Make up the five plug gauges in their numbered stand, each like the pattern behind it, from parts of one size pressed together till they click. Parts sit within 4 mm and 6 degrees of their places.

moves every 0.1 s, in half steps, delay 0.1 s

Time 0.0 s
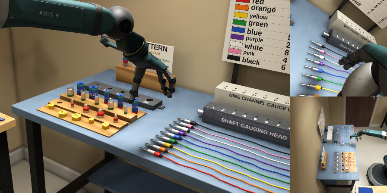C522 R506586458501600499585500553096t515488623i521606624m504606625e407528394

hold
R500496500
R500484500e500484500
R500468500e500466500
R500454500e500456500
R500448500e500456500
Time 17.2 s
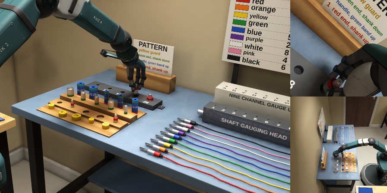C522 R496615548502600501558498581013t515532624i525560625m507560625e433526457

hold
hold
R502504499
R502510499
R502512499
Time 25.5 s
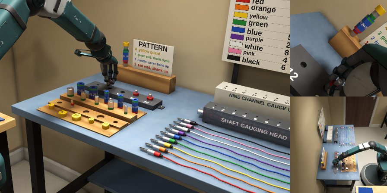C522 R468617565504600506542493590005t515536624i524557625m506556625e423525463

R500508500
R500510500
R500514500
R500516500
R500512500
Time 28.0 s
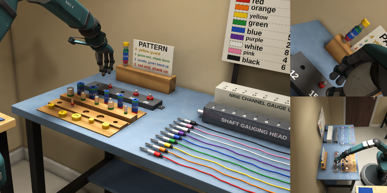C522 R461602554505600507542492591014t515533624i524561626m507561625e416512452

R447504414
R447508414498498501500
R446508415498496501500
R446510415
R447518416498496501500
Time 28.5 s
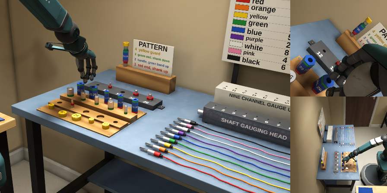C522 R448603533505600508540491591014t515533624i524561626m507562625e409502438

R448532421
R461550439500498500500
R481566469
R492566491
R497552500
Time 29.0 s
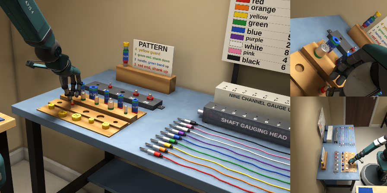C522 R439617518505600508538491592014t515533624i524561626m507562625e406500433

R499530498
R500512500
hold
R500500500
hold
Rt500505500i500494500m500495500
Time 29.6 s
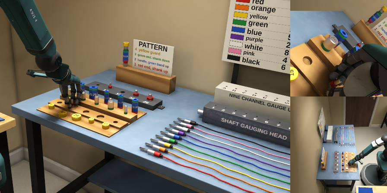C522 R439621518505600508538491592014t515533624i524561626m507562625e408501436

hold
Rt500505500i500494500m500495500
Rt500505500i500493500m500494500
Rt500502499i500498499m500499499
Rt501506498i499496498m500498498
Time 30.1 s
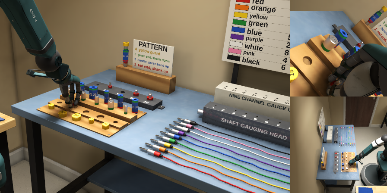C522 R439621518505600508538491592004t515536625i525555627m507556626e408501436

Rt501511496i498496497m499496497
Rt501512496i498495498
R500490500t501512496m499495498
R500472500i499494498m500495498
R503450510t501510497
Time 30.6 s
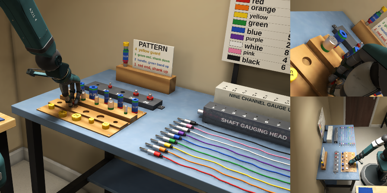C522 R439619518505600508538491592002t515538624i524555626m506556625e407500434

R508432528500498500500
R513436552
R520456575
R527478593500498500500
R528496597
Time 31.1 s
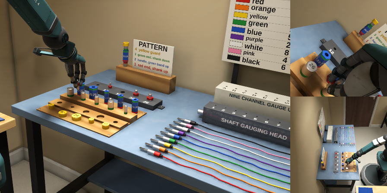C522 R442606531504600508537491592002t515538624i524555626m506556625e406500434

R528504597503498500500
R526506599
R528508600
R529510599502498499500
R526518589
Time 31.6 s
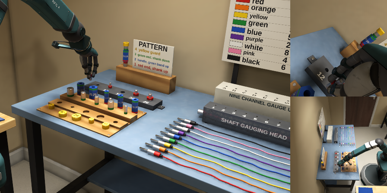C522 R451607561504600508535491593002t515538624i524555626m506556625e414515456

R521530577
R514538556504500499500
R509538529
R503528510
hold
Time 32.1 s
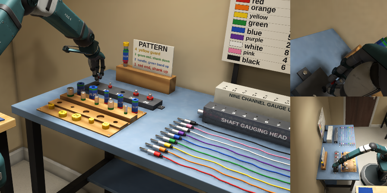C522 R455615573504600509535490593002t515538624i524555626m506556625e418526466

hold
hold
R499502498496496498500
R497506500492492497500
R498508501493494498500
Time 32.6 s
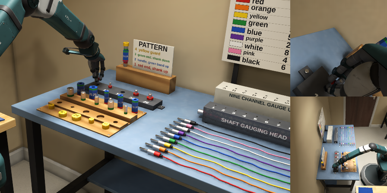C522 R454616573505600507532492594002t515538624i524555626m506556625e418527467

R500508500
R502508499
R500510500
R500514500
R500516500
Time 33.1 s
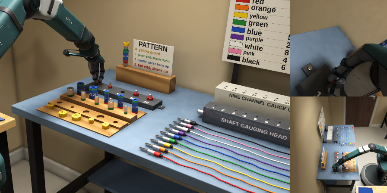C522 R454619573506600505531493595002t515538624i524555626m506556625e418528468

hold
hold
Rt501507497i498495498m500496498
Rt500502499i499498499m500499499
Rt500499500i500501500m500501500
